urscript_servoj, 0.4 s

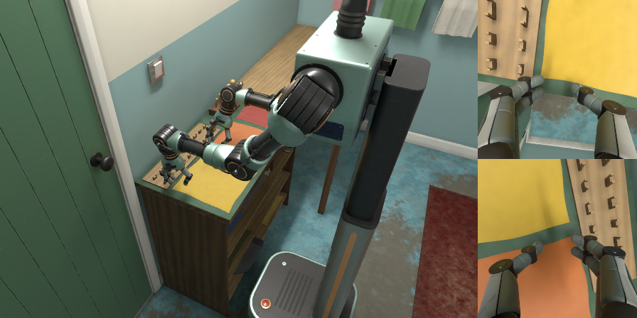R joints 14 -2 77 13 -81 10, 540 -164 862, 18 25 -95, 97 -20 14, 42, tips 0 -30 146, 12 29 147, -12 29 146. L joints 27 -11 59 -2 -86 14, 554 114 861, 0 -13 -99, -99 -15 1, 41, tips 0 30 145, 12 -28 146, -12 -28 146. Torso joints 861. Base. Camera -90 890 1828, 33 -68 -66, -89 -45 1
servoj([0.2499, -0.0361, 1.3471, 0.2185, -1.4064, 0.1698]) # right
rq_move(170) # right
set_thumb([0.000, -0.030, 0.146]) # right
set_index([0.012, 0.029, 0.147]) # right
set_middle([-0.012, 0.029, 0.146]) # right
servoj([0.4655, -0.1856, 1.0384, -0.0381, -1.4925, 0.2376]) # left
rq_move(172) # left
set_thumb([0.000, 0.030, 0.145]) # left
set_index([0.012, -0.028, 0.146]) # left
set_middle([-0.012, -0.028, 0.146]) # left
set_torso([0.861])
set_base([0.000, 0.000, 0.0000])

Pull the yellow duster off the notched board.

servoj([0.4390, -0.1760, 1.0376, -0.0202, -1.4492, 0.0976]) # right
rq_move(169) # right
set_middle([-0.012, 0.029, 0.147]) # right
servoj([0.4907, -0.1974, 0.9511, -0.0398, -1.4336, 0.1166]) # left
rq_move(171) # left
set_index([0.012, -0.029, 0.146]) # left
set_middle([-0.012, -0.029, 0.146]) # left
set_base([0.000, 0.000, -0.0004])
